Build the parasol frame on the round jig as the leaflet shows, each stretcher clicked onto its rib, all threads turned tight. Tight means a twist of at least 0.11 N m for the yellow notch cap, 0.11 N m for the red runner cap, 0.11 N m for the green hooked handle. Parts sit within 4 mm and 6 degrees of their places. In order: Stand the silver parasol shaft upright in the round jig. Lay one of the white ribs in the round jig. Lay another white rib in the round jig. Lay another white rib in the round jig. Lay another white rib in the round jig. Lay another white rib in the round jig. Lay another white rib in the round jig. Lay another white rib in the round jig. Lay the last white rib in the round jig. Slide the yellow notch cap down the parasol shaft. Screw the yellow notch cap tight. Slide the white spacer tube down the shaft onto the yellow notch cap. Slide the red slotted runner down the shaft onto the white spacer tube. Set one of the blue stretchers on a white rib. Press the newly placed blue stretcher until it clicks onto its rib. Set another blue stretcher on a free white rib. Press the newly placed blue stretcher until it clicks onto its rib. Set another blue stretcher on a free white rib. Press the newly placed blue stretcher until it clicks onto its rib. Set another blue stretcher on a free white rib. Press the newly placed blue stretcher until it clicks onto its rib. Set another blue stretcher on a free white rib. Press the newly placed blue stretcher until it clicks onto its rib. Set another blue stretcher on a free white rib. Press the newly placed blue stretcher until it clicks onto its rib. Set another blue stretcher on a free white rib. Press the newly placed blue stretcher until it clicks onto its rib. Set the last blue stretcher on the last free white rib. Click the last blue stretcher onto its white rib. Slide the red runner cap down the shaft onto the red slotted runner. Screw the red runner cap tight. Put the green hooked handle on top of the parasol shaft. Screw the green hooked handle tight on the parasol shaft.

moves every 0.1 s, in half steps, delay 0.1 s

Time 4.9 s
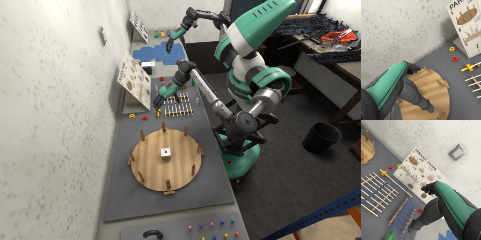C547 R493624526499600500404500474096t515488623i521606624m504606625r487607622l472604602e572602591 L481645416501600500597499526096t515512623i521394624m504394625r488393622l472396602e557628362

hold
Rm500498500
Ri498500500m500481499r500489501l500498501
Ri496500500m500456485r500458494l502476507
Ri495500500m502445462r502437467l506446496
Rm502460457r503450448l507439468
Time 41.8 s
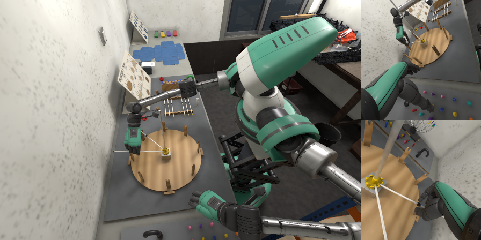C547 R444681369488599496509497400007t515531624i515563625m507543572r490540566l479539559e507645448 L523664297500600500568500427096t515512623i521394624m504394625r488393622l472396602e620610273

R505478507500504500500t500502500i500498500m499500502
R507462525501512502500t500504499i500497499
R513454544504520505500t500502500i500498500e502488568
R518458568507530506500t500502499i500498499e508488593
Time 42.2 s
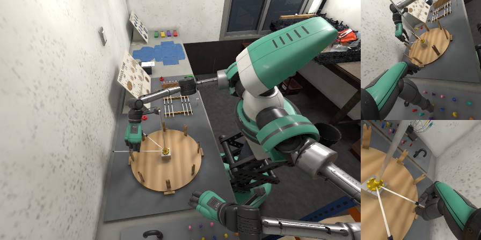C547 R445675373487599497503497400004t515533624i516561625m506543574r490540566l479539559e507644452 L523664297500600500568500427096t515512623i521394624m504394625r488393622l472396602e620610273

R522466586509536507500t501506498i501494498m500500498r500500498l500500498
R524478596511540506500t500501500i500499500m500501500r499500500l500500501
R522484597513540506500t500503500i500497500m500500499r500500499l500500499
R523496598517538504500t500504499i500496499m500500497r500500497l501500497
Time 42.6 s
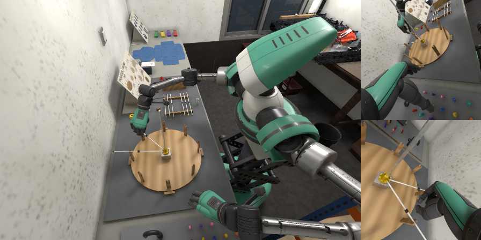C547 R449669392482598508476504403000t515536623i516558624m506543573r490540565l478539559e511642472 L523664297500600500568500427096t515512623i521394624m504394625r488393622l472396602e620610273

R523502600517538504500t500497501i500503501m500500501r500500501l500500501
R523508600514538503500l500500502
R522510601513540501500r500500502l500500502e540488564
R521512599509540501500e545486562
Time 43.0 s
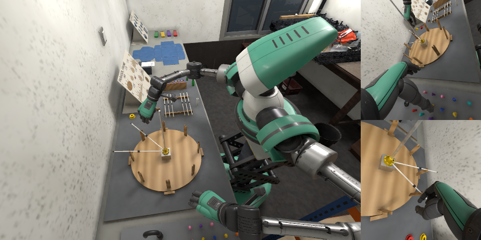C547 R454670414483596523449512415002t515535624i516560625m506543574r490540566l478539559e518641489 L523664297500600500568500427096t515512623i521394624m504394625r488393622l472396602e620610273

R521516599505538502500
R522520601503538503500
R522524601500540506500
R521526599497540508500
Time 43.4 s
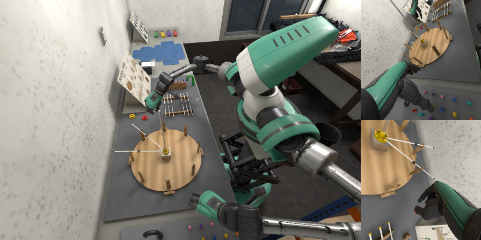C547 R459674436489595530426513433004t515534624i516560625m506544574r490540566l479539559e530639502 L523664297500600500568500427096t515512623i521394624m504394625r488393622l472396602e620610273

R523530598497538508500
R522534597497538510500
R521540595497540510500
R520548591497540510500
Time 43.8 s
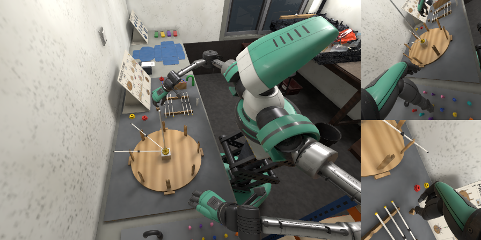C547 R464680456491595530410505457004t515534624i516560625m506544574r490540566l479539559e546636514 L523664297500600500568500427096t515512623i521394624m504394625r488393622l472396602e620610273

R520554585499538509500
R516552569502534506500
R511546551503526503500
R506528528503516501500
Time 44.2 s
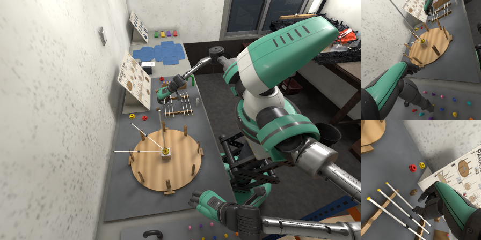C547 R468691473494595532402500482004t515534624i516560625m506544574r490540566l479539559e557632519 L523664297500600500568500427096t515512623i521394624m504394625r488393622l472396602e620610273

hold
R500500500
hold
hold
R501504502
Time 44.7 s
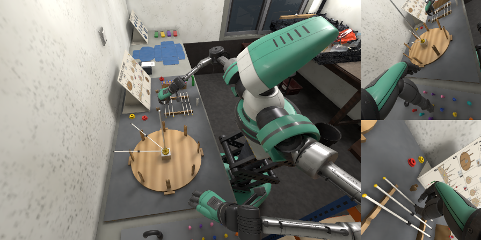C547 R468694475495594533401500487004t515534624i516560625m506544574r490540566l479539559e557632519 L523664297500600500568500427096t515512623i521394624m504394625r488393622l472396602e620610273

R500512504
R498518507
R498518507500498500500
R500516506
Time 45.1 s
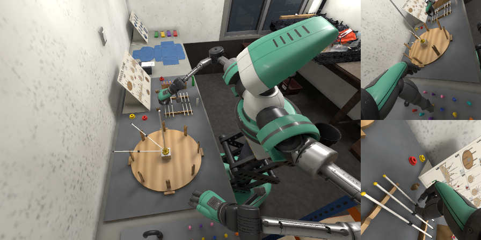C547 R468697476495594533401500487004t515534624i516560625m506544574r490540566l479539559e557633519 L523664297500600500568500427096t515512623i521394624m504394625r488393622l472396602e620610273

R500512504t500503500i500497500
R501506502t500505500i500495500
Ri500495500
Rt500499500i500495500
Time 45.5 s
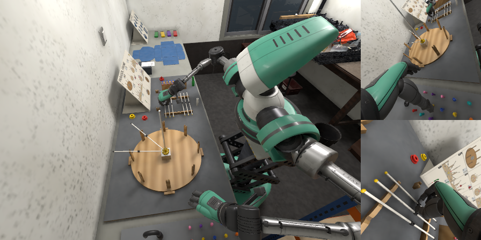C547 R468699477495594533401500486000t515536624i516558626m506544574r490540566l479539559e558633519 L523664297500600500568500427096t515512623i521394624m504394625r488393622l472396602e620610273

Rt500503499i500497499
Rt500507497i501493497m500500498r500500498l500500499
R500498500t501510497i501492497m500500497r500500497l501500497
R499488498500498500500m500500497r500500497
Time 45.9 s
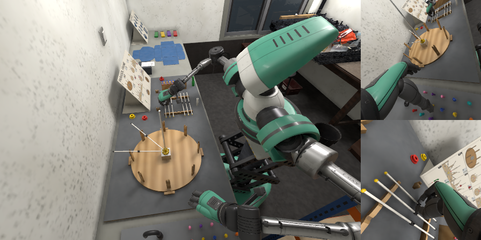C547 R468699477495594533401500486000t515537624i516556625m506544573r490540565l479539558e558633519 L523664297500600500568500427096t515512623i521394624m504394625r488393622l472396602e620610273

R501472491500494500500m500500497r500500497l501501497
R501450474503480501500m500500497r500500497
R500434451503466501500i502491497m500500497r500500497l500500498
R497428426501452502500m500500497r500500497l500500498
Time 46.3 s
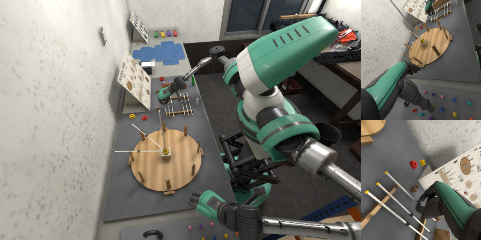C547 R468691473491594533403500476000t515538624i516556626m506544569r490540561l479540555e558632519 L523664297500600500568500427096t515512623i521394624m504394625r488393622l472396602e620610273

R491430405501440504500
R486438392500436504500m500500497r500501497l500501498
R482448387498434505500e449512479
R479458384498434505500m500500497l500501498e441516474
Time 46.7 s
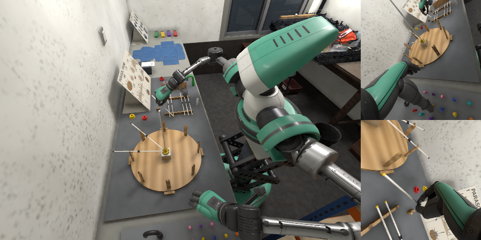C547 R465677452476593527422498438000t515538624i517556626m506544566r490540558l479540552e554633518 L523664297500600500568500427096t515512623i521394624m504394625r488393622l472396602e620610273

R476466381498434505500r499501499l500501499
R477474378497436503500
R475478379498436505500m500501498r499502499
R475484379498434507500
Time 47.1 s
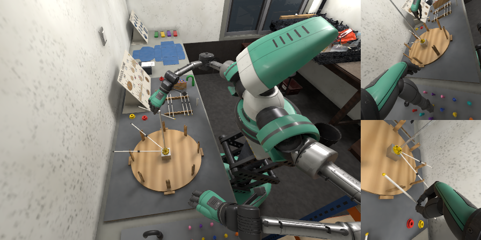C547 R460670426464593511460495409000t515538624i517556626m506544564r490541556l478541551e539637510 L523664297500600500568500427096t515512623i521394624m504394625r488393622l472396602e620610273

R477490378500434506500
R476494376501436508500
R478498376501436508500e427512399
R481500377502436510500e435506392
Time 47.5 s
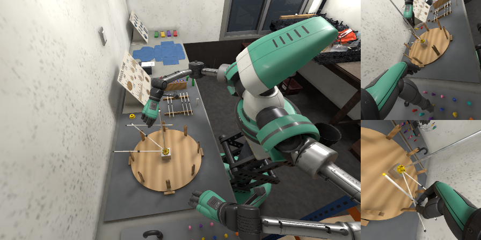C547 R454668399459591492507495400000t515538624i517556626m506545562r490543556l478542551e522643493 L523664297500600500568500427096t515512623i521394624m504394625r488393622l472396602e620610273

R482504376501436513500e445506380
R487508377499434513500e454504370
R493512376498436511500e466496361
R503522379497442510500e479494362
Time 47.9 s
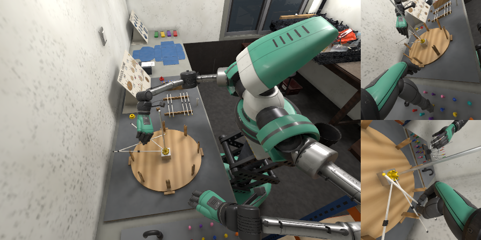C547 R451669372460588473553498415000t515538624i517556626m506545562r490543556l478542551e510644468 L523664297500600500568500427096t515512623i521394624m504394625r488393622l472396602e620610273

R514524385497452510500e493490370
R524526407498468507500t502508498e504496404
R526520434498482505500
R518514468499492503500
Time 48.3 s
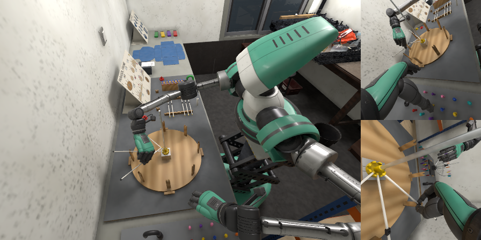C547 R454675349467586460576500435000t515538624i517556626m506545562r490543556l478542551e507642441 L523664297500600500568500427096t515512623i521394624m504394625r488393622l472396602e620610273

hold
hold
hold
R501504504497500499500
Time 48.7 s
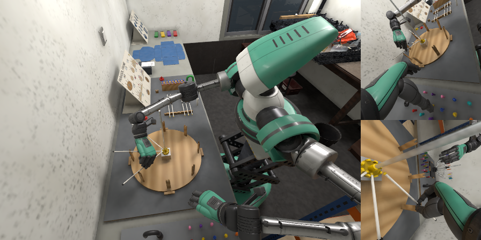C547 R456676346467585459578500437000t516538624i517556626m506545562r490543556l478542551e508643437 L523664297500600500568500427096t515512623i521394624m504394625r488393622l472396602e620610273

R502508506494498496500
R503512507493498494500
R504512509494498496500
R505514507
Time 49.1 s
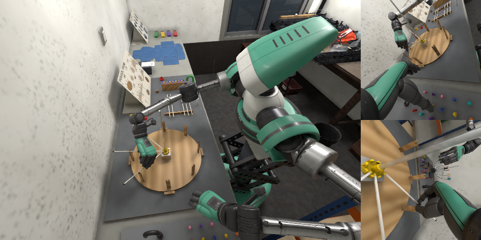C547 R456678347470585456578496438000t516538624i517556626m506545562r490543556l478542551e508644438 L523664297500600500568500427096t515512623i521394624m504394625r488393622l472396602e620610273

R501514504497500499500
R500512500499500498500
R500510500t501506498i500493497
R500506500t500502499i500498499
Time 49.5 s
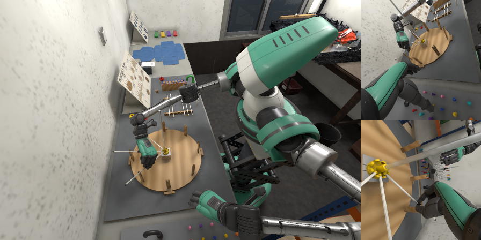C547 R457681348471584455578494438000t516538624i517556626m506545562r490543556l478542551e509647439 L523664297500600500568500427096t515512623i521394624m504394625r488393622l472396602e620610273

Rt500499500i500501500
Rt500499500
Rt500498500i500502500
Rt500497500i500502500
Rt501495500i500505500m500500502r500499501l500499501
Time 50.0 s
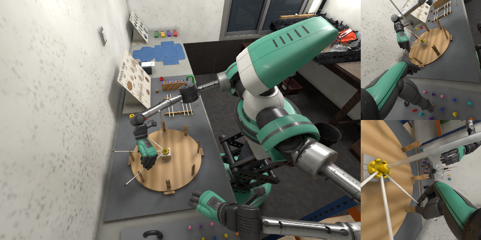C547 R457681348471584455578494438001t515536624i516558626m506545562r490543556l478542551e509647439 L523664297500600500568500427096t515512623i521394624m504394625r488393622l472396602e620610273

Rt500496500i499504500r501497503l500499504
Rm500499507r500498506l500499503
Rm500497506l501499505
Rm500499507r500500503l501499504
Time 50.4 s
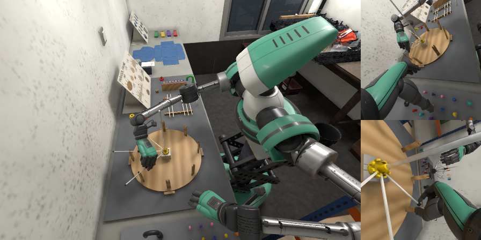C547 R457681348471584455578494438007t515531624i516563626m506544567r490540560l478540554e509647439 L523664297500600500568500427096t515512623i521394624m504394625r488393622l472396602e620610273

Rm500500505r500500502l501499504
Rr500500502
Rm500500502r500500502
Rr500500502l500500501
R501498502r500500502
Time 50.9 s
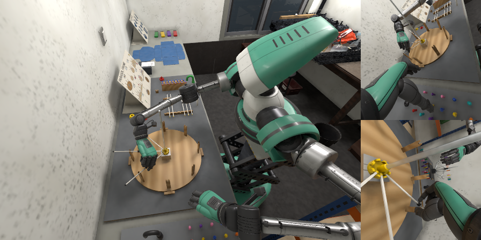C547 R457681348471584455578494438007t515531624i516563626m506543573r490540564l479539559e509647439 L523664297500600500568500427096t515512623i521394624m504394625r488393622l472396602e620610273

R502490506
R502478516502498499500t500502500i500498500
R494460539504492499500t500504499i500495498l500500499
R488444563507486497500t500501500i500498500l501500500
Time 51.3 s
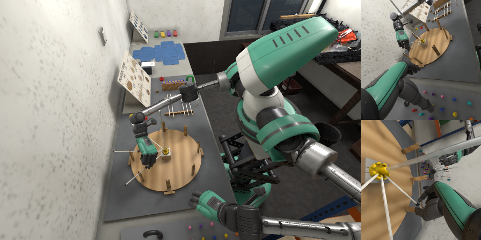C547 R457678350472585455579494439005t515532624i516562626m506543574r490540566l479539560e508646441 L523664297500600500568500427096t515512623i521394624m504394625r488393622l472396602e620610273

R489440590509482496500t500502499i500496499
R498446612514478497500t500506498i501494498m500500498r500500497l500500498e492464550
R513462628514476497500t500499500i500501500m500501501r500501500l500500501e495476571
R526478634515474499500t500498501r500500501l500500501e502492583
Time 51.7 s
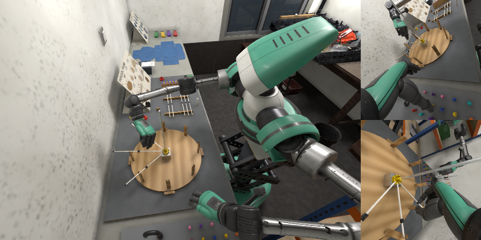C547 R456667371479588458587497451000t515537623i516556624m506543573r490540565l479539558e506640448 L523664297500600500568500427096t515512623i521394624m504394625r488393622l472396602e620610273

R535496635515474499500e510504588
R542504632515476499500e517508590
R548512630516476498500e526508591
R551518628517476500500e532504588
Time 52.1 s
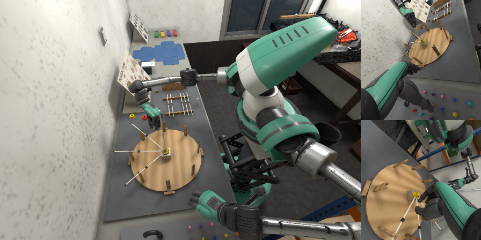C547 R464666399485592464594502466004t515533624i516560625m506544575r490540566l479539560e509640467 L523664297500600500568500427096t515512623i521394624m504394625r488393622l472396602e620610273

R553524627516476498500e536492589
R555528627518476497500e540480587
R558532623519476495500e544474582
R559534621519476495500e548472576
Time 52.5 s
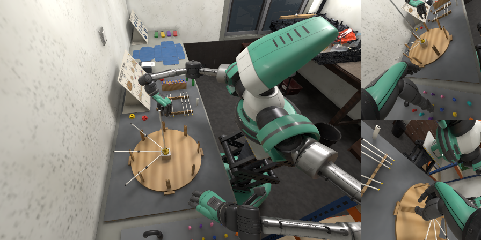C547 R476671426491596474598505483004t515533624i516560625m506544575r490540566l479539560e517638486 L523664297500600500568500427096t515512623i521394624m504394625r488393622l472396602e620610273

R560536618521476494500e552482568
R562542617522476496500e553494559
R562544617522476496500e558490557
R563546615520478497500e564484555
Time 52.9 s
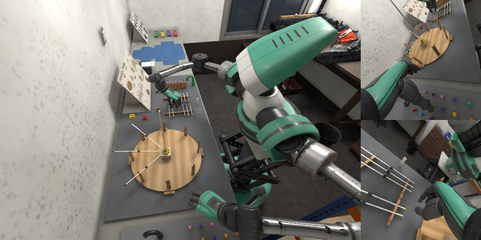C547 R489680451497599487600504501004t515533624i516560625m506544575r490540566l479539560e528635501 L523664297500600500568500427096t515512623i521394624m504394625r488393622l472396602e620610273

R563550613518482497500e569488553
R561552609514486497500
R552546591
R540536570504498499500
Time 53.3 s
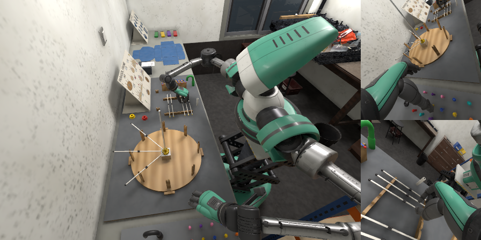C547 R501690475499600498599501513004t515533624i516560625m506544575r490540566l479539560e543632513 L523664297500600500568500427096t515512623i521394624m504394625r488393622l472396602e620610273

R521522539
R509508512
hold
hold
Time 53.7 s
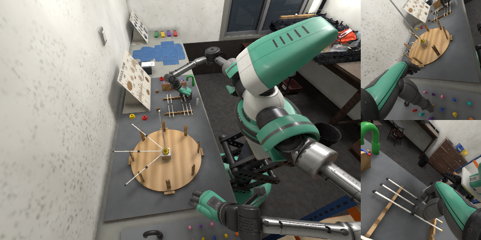C547 R505694482499600499599501513004t515533624i516560625m506544575r490540566l479539560e550632516 L523664297500600500568500427096t515512623i521394624m504394625r488393622l472396602e620610273

R500506500
R500512500502498499500
R500518500
R500520500
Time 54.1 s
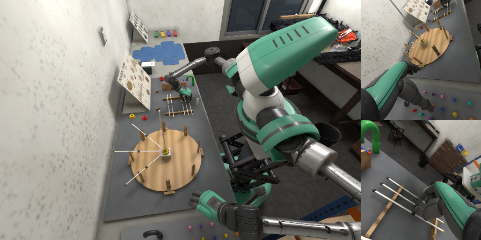C547 R505696482500600500599500514004t515533624i516560625m506544575r490540566l479539560e550632516 L523664297500600500568500427096t515512623i521394624m504394625r488393622l472396602e620610273

R500516500
R500512500t500502500i500498500
Rt500504500i500497500
Ri500497501
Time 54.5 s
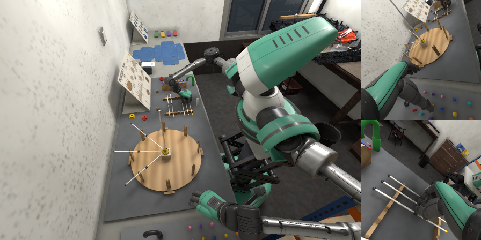C547 R505699482500600500599500514001t515535624i516558625m506544575r490540566l479539560e549633516 L523664297500600500568500427096t515512623i521394624m504394625r488393622l472396602e620610273

Ri500497500
Ri500498499
Rt500505498i501494497m500500497r500500498l500500498
Rt500507497i501493497r500500497l501500497
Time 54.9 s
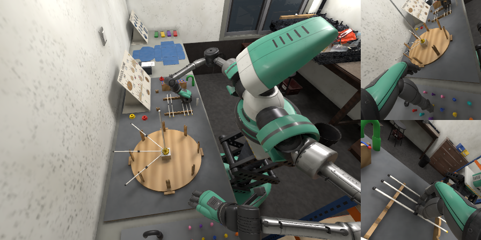C547 R505699482500600500599500514000t515537624i516557625m506544575r490540566l479539560e549633516 L523664297500600500568500427096t515512623i521394624m504394625r488393622l472396602e620610273

R501488497500502500500t500508498i501493498m500500497r500500497
R503474490501506502500m500500497r500500497l501500497
R504456471503520501500t501507498m500500497r500500497
R508442448503536503500m500500497r500500497l500500498
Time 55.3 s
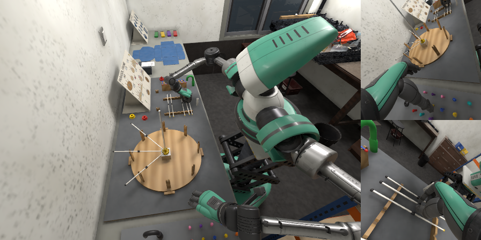C547 R506695480499600500599501510000t515538624i516557625m506544570r490540562l479539556e550633516 L523664297500600500568500427096t515512623i521394624m504394625r488393622l472396602e620610273

R510438419504552505500i501492497m500500497r500500497l500500498
R513440399505562507500
R512444386507566506500m500500497r500501497l500501498
R512452380507568508500e477488490
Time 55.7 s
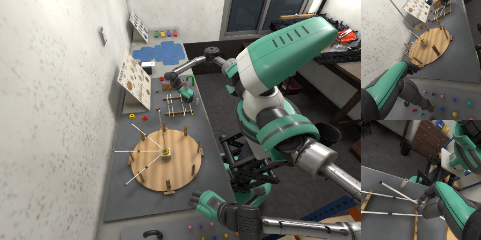C547 R508683462496600505596505472000t515537624i516556625m507544567r490540559l479539554e548631515 L523664297500600500568500427096t515512623i521394624m504394625r488393622l472396602e620610273

R511458378507568508500i501493498m500500497l500501498
R510464376508568505500
R509468372508568503500m500501498r500501499l500501499
R506472371507568502500
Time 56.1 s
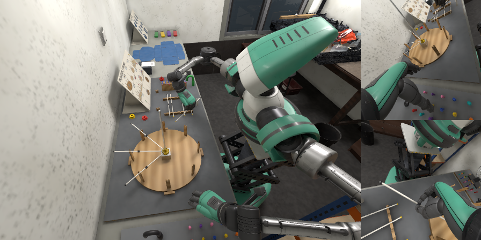C547 R510674437496599515571513431000t515538624i516556625m507545564r490541557l479541552e541630512 L523664297500600500568500427096t515512623i521394624m504394625r488393622l472396602e620610273

R503476375504568499500e446490459
R503480375500570496500r499501499l500501499e446486454
R501484373496570495500e449488451
R499488374493568494500e449490447
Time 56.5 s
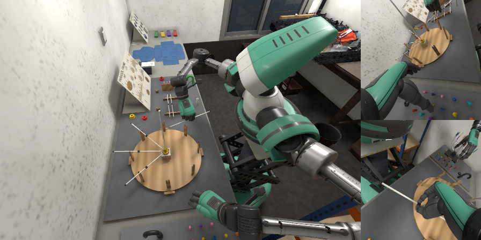C547 R511669411507598518529515406000t515538624i516556625m507546563r490542556l478542551e529628503 L523664297500600500568500427096t515512623i521394624m504394625r488393622l472396602e620610273

R497490375490568495500e453490445
R497496375488568496500e456488440
R492500374486568497500e457484433
R491508375485568499500
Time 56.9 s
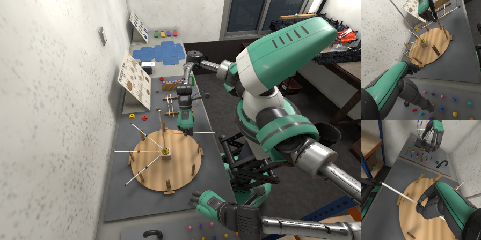C547 R511668384517598506481509402000t515538624i516556625m507546563r490542556l478542551e518625490 L523664297500600500568500427096t515512623i521394624m504394625r488393622l472396602e620610273

R485520382487564501500
R479530388489554500500
R476534409492538501500
R477532436494522502500
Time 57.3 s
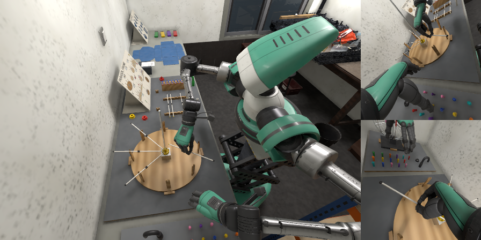C547 R507672359518598491442503418000t515538624i516556625m507546563r490542556l478542551e509624472 L523664297500600500568500427096t515512623i521394624m504394625r488393622l472396602e620610273

R485520467497510503500e492504469
R494510490
hold
R500500500
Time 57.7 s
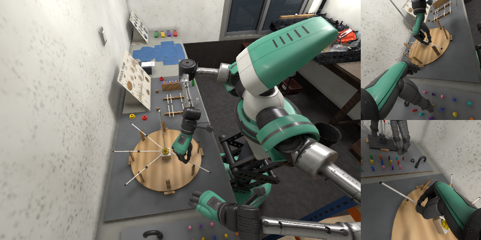C547 R504676353516598488437501422000t515538624i516556625m507546563r490542556l478542551e507625463 L523664297500600500568500427096t515512623i521394624m504394625r488393622l472396602e620610273

R500500500498500501500
R498504501
R495508504
R493512505500502500500
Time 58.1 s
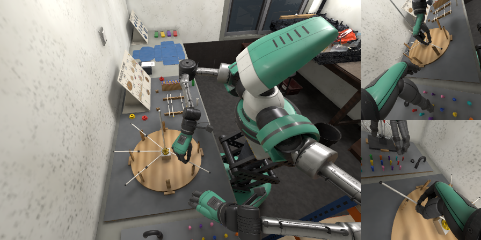C547 R504677353516598487437500422000t515538624i516556625m507546563r490542556l478542551e507626464 L523664297500600500568500427096t515512623i521394624m504394625r488393622l472396602e620610273

R493514505
R495516504
R499516503
R500512500
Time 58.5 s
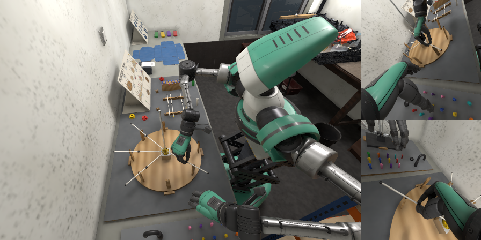C547 R503680354516598487436500423000t515538624i516556625m507546563r490542556l478542551e507627464 L523664297500600500568500427096t515512623i521394624m504394625r488393622l472396602e620610273

R500510500t502505499i501495498r500501500
Rt500502499i500498499
Rt500499500i500501500r500499500
Ri500502500r500499500
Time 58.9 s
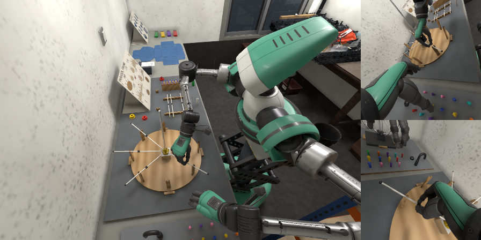C547 R503682354516598487436500423000t515536624i516557625m507546563r490542556l478542551e507629464 L523664297500600500568500427096t515512623i521394624m504394625r488393622l472396602e620610273

Rt500498500i500502500
Rt500498500i500503500
Rt500497500i499503500
Ri499503500m500500502r500500503l500499501
Rt500498500m500497505r500499503l501498505
Rm500499504r500499507l500498504
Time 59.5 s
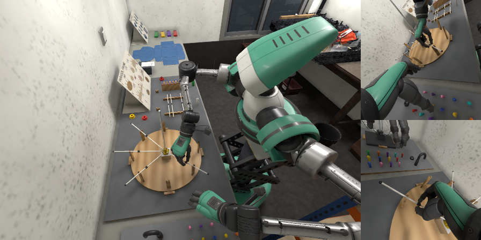C547 R503682354516598487436500423005t515533624i516561625m507546564r490542556l478542551e507629464 L523664297500600500568500427096t515512623i521394624m504394625r488393622l472396602e620610273

Rt500499500i500501500m500499506l501498506
Rm500500505r500500503
Rm499500505r500500502l501500504
R501498502r500500502l500500502
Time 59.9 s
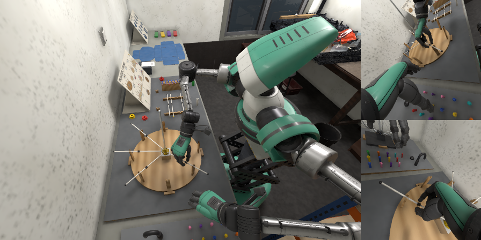C547 R503682354516598487436500423006t515532624i515562625m507543571r490540563l479539557e507629464 L523664297500600500568500427096t515512623i521394624m504394625r488393622l472396602e620610273

R500490504500498500500m500500502r500500502
R498478511501494502500t500501500i500498500r500500502
R502462533501482504500t500502500r500500501
R507452557504466505500t501507498i501494498m500500498r500500498l501501498
